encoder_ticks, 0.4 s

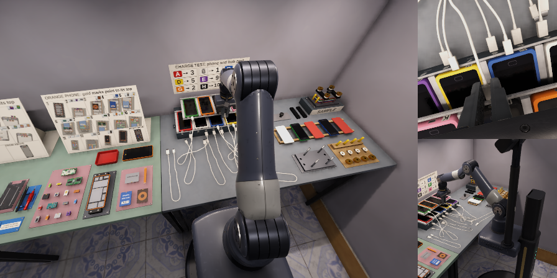R joints 7 55 59 0 66 -7, 632 -67 117, 0 0 -100, 0 100 0, 11. Torso joints 567. Base. Head -11 52. Camera 15 139 735, 60 -12 -79, -19 -98 0
2125,2674,2718,2049,2802,1969,11,567,0,0,2048,1924,2640

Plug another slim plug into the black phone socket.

2125,2695,2678,2049,2822,1969,0,567,0,0,2048,1924,2640
